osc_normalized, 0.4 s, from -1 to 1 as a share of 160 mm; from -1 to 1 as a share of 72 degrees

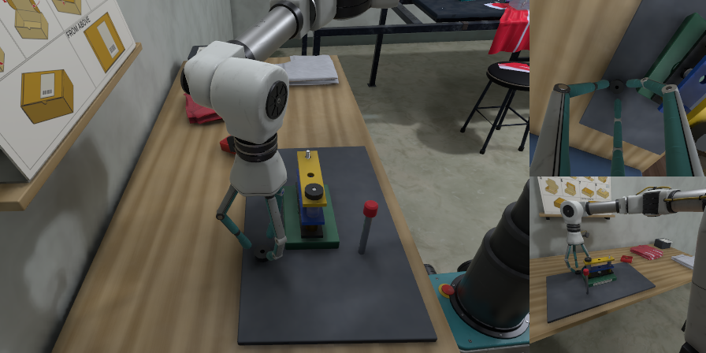R 615 67 48, 0 0 -100, -100 9 0, 40, tips 0 -26 199, 23 13 199, -23 13 199. Camera 625 473 542, -4 -77 -64, -100 8 -4

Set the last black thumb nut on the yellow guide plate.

[0.001, 0.009, -0.051, 0.000, 0.000, 0.000, 0.55, 0.000, 0.000, 0.000, 0.000, 0.000, 0.000, 0.000, 0.000, 0.000]
